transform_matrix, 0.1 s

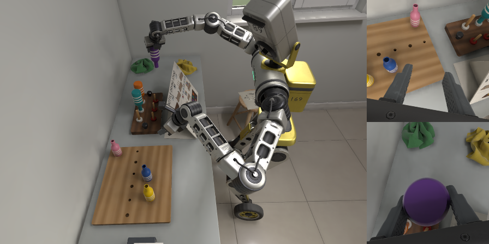R 660 -332 357, 30 -51 -81, -86 -50 0, 56. L 481 256 316, 59 -25 -77, -38 -92 0, 46. Base. Camera 281 854 1003, 13 -68 -73, -99 -14 -5
right matrix: 0.405 -0.864 0.299 0.660 -0.698 -0.503 -0.509 -0.332 0.591 -0.003 -0.807 0.357; gripper: 0.056
left matrix: 0.708 -0.382 0.594 0.481 -0.292 -0.924 -0.247 0.256 0.643 0.001 -0.766 0.316; gripper: 0.046
base: 0.000 0.000 0.000

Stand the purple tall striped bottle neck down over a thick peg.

right matrix: 0.404 -0.864 0.301 0.660 -0.697 -0.503 -0.511 -0.332 0.593 -0.003 -0.805 0.359; gripper: 0.046
left matrix: 0.707 -0.383 0.594 0.480 -0.292 -0.924 -0.248 0.256 0.644 0.002 -0.765 0.316
base: 0.000 0.000 0.104
